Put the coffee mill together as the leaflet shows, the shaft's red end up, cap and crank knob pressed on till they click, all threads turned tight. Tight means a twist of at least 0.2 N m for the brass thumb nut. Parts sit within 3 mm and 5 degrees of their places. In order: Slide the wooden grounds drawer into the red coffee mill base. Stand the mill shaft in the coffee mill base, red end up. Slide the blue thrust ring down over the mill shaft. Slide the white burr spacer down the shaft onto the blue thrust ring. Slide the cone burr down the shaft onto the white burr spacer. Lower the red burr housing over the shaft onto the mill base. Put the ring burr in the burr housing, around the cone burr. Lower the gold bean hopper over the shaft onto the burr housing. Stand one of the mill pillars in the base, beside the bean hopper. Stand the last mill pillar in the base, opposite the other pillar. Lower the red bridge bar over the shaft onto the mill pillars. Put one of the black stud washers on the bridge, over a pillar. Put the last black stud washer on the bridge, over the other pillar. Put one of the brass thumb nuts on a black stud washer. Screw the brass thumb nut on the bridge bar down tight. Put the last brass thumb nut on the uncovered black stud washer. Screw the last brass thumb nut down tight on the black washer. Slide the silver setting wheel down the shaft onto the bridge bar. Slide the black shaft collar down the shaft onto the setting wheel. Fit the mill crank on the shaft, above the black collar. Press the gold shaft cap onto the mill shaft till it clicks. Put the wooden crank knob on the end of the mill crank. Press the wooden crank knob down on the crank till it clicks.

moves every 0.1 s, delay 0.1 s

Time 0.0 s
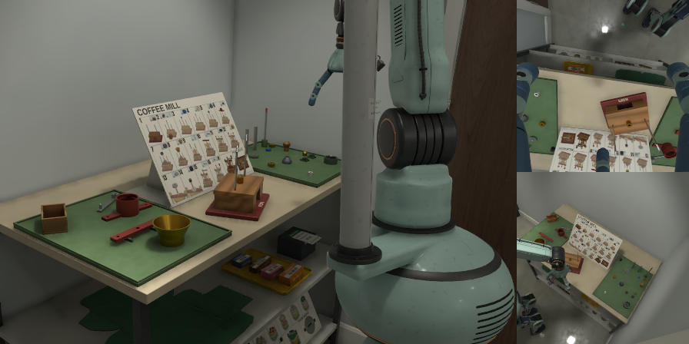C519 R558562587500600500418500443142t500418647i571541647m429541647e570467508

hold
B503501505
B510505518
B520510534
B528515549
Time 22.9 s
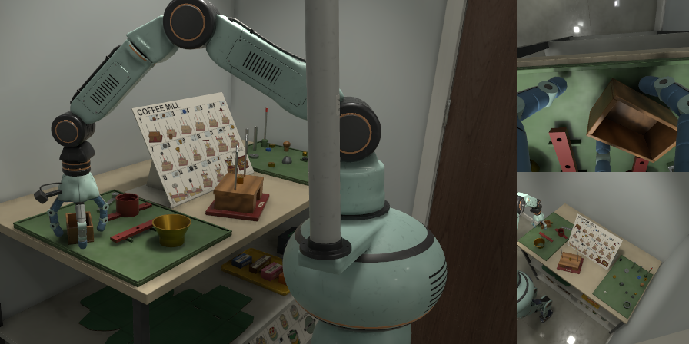C519 R403632517500600500463500593089t500448647i545526647m455527647e467512512

hold
Rt500504500i496498500
Rt500505500i496498500m504498500
Rt500505500i496498500m504498500
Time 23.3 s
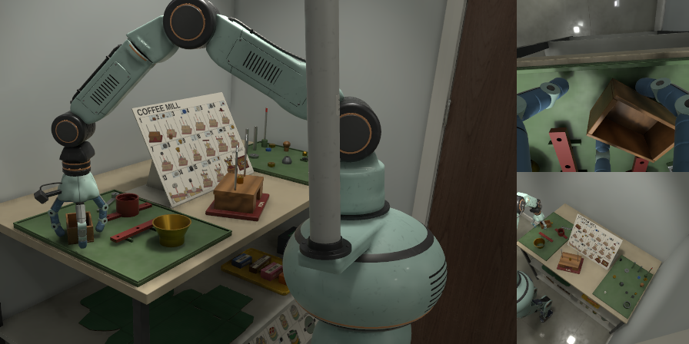C519 R403632517500600500463500593080t500452647i541524647m459524647e467512512

Rt500505500i496498500m504498500
Rt500505500i495497500m505497500
Rt500505500m505497500
Rt500505500i495497500m505497500
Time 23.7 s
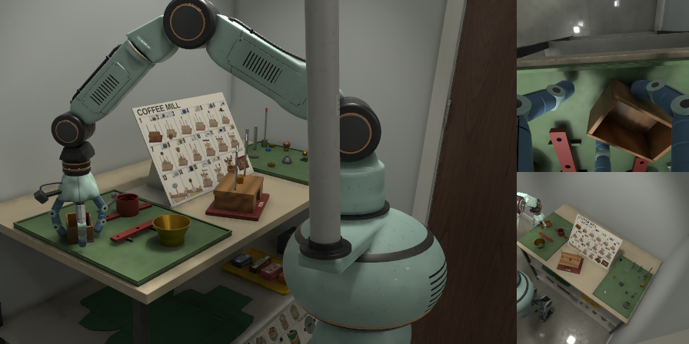C519 R403632517500600500463500593068t500458647i536521647m464521647e467512512

Rt500505500i495497500m505497500
Rt500505500i499500500m501500500
Rt500505500
Rt500505500i500501499
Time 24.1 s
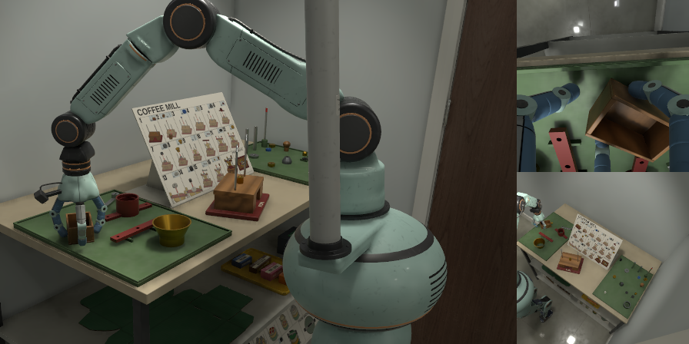C519 R403632517500600500463500593062t500465647i536520647m465520647e467512512

Rt500505500
Rt500505500
Rt500505500m501500499
Rt500505500
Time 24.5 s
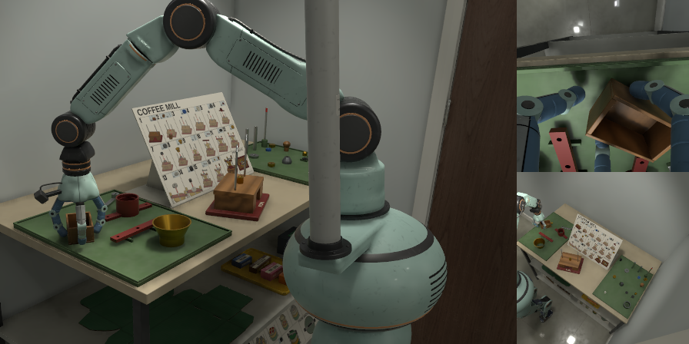C519 R403632517500600500463500593058t500471647i536520646m465520647e467512512

Rt500505500
Rt500505500
Rt500505500
Rt500505500
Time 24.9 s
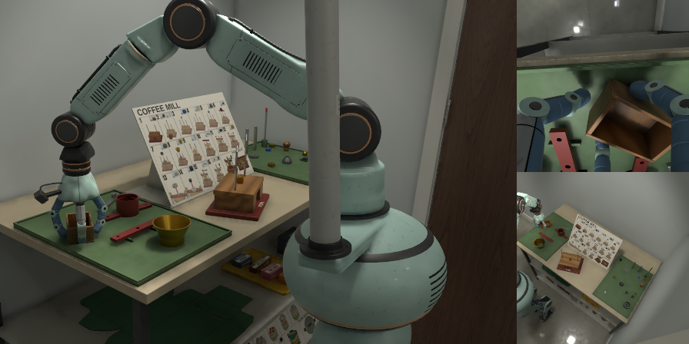C519 R403632517500600500463500593054t500477647i536520646m465520647e467512512

Rt500505500
Rt500505500
Rt500505500
Rt500505500
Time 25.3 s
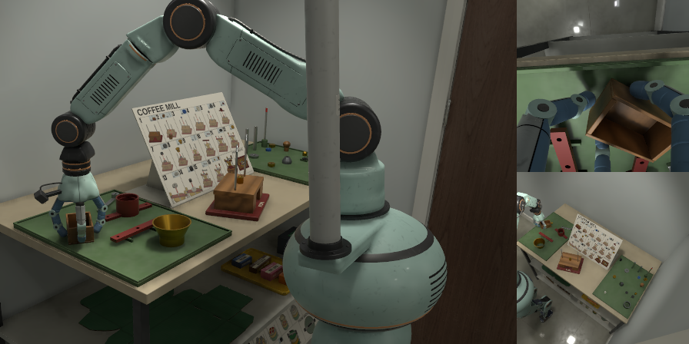C519 R403632517500600500463500593050t500484647i536520646m465520646e467512512

Rt500505500
Rt500505500
Rt500505500
Rt500501499
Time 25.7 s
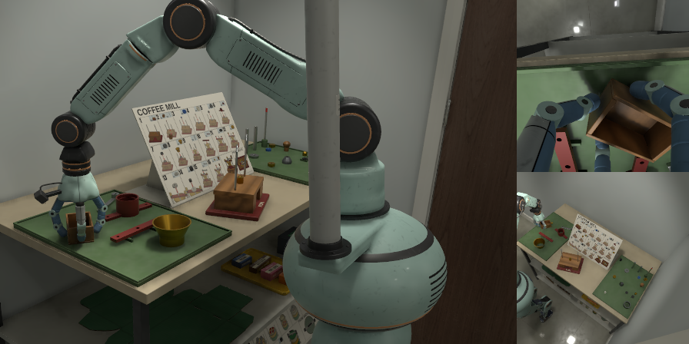C519 R403632517500600500463500593046t500489647i536521646m465520646e467512512

Rt500503498i494497499m506497499
Rt500506497i489494498m511494498
Rt500508496i488493497m512493497
hold
hold
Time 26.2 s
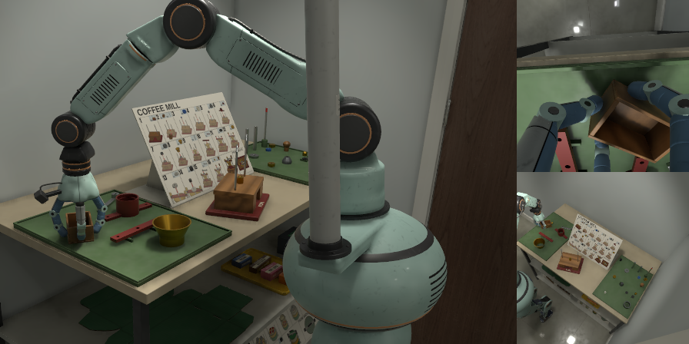C519 R403632517500600500463500593041t500492645i535518646m466518646e467512512

Rt500502499i494498499m506498499
Rt500499500i500501500m500501500
Rt500497500i502502500m498502500
Rt500495500i504503500m496503500
Rt500483501i509506500m491506500
Rt500467501i518512500m482511500
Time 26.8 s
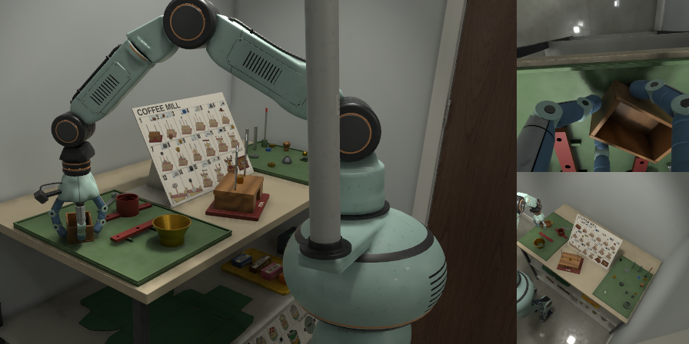C519 R403632517500600500463500593053t500485646i539521646m462521646e467512512

Rt500464501i517511500m483511500
Rt500475500i509506500m491506500
Rt500488500i499500500m500501500
Ri494497500m506497500
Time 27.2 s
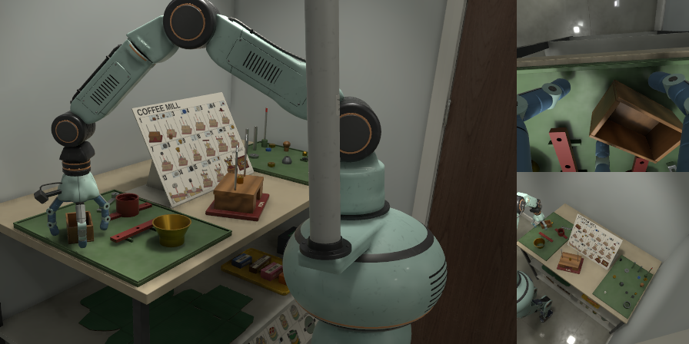C519 R403632517500600500463500593099t500450647i553531646m447530647e467512512

Ri492496500m508496500
Ri494496500
hold
hold
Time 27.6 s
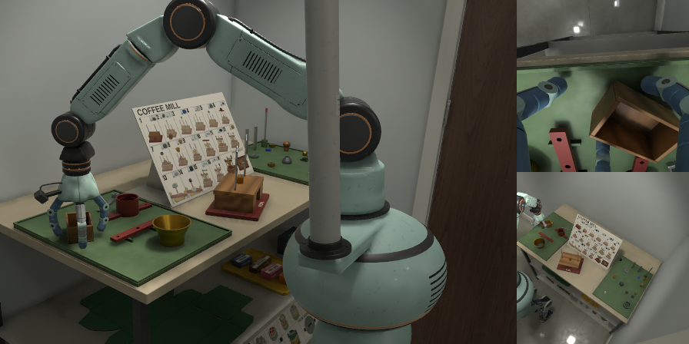C519 R403632517500600500463500593089t500448647i546526646m455526647e467512512

hold
hold
R500495500
R500487500
R500478500
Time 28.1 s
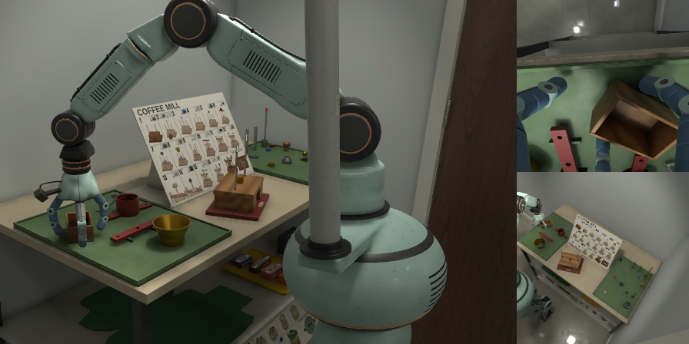C519 R402629517500600500463500593088t500448647i545526646m455526647e468510512

R500471500
R500472500
R500479500
R500487500
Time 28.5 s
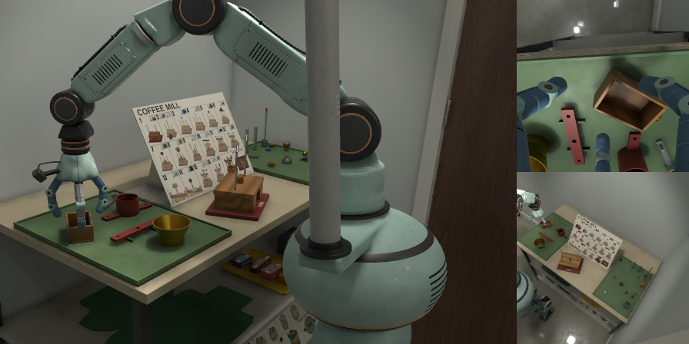C519 R403618517500600500463500593088t500448647i545526646m455526647e472504512

hold
hold
hold
R499496501
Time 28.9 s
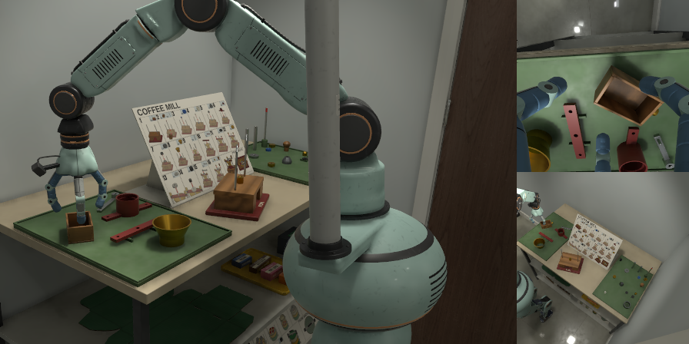C519 R403617517500600500463500593088t500448647i545526646m455526647e473504512

R499494502
R499499502
R500505502
R500505501
